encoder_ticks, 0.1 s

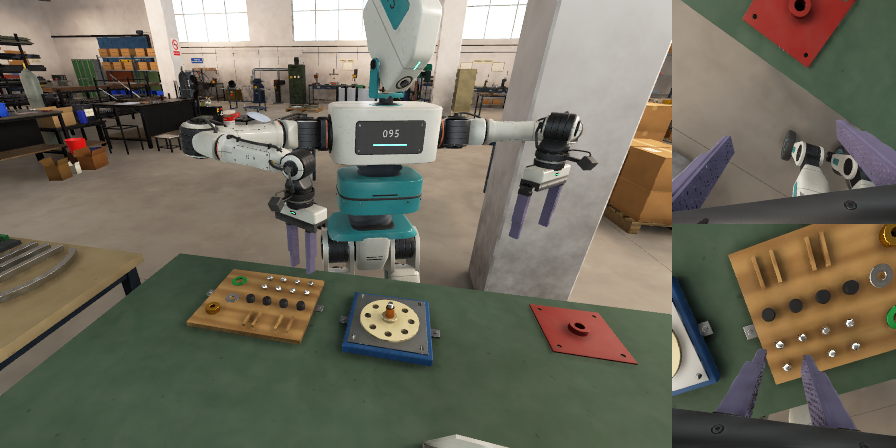R joints 98 65 -101 125 90 -85 104, 366 -266 94, 0 0 -100, -70 -71 0, 44. L joints 99 76 -87 122 -82 99 -109, 360 340 167, 0 0 -100, 43 -90 0, 128. Torso joints 370. Base. Camera 1061 -262 539, -90 10 -43, 11 99 1
3164,2787,894,3470,3077,1085,3236,44,3176,2918,1053,3434,1113,3173,809,128,370,0,0,2048

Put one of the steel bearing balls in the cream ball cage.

3118,2769,875,3462,3027,1125,3239,28,3176,2919,1053,3434,1113,3173,809,128,370,0,0,2048
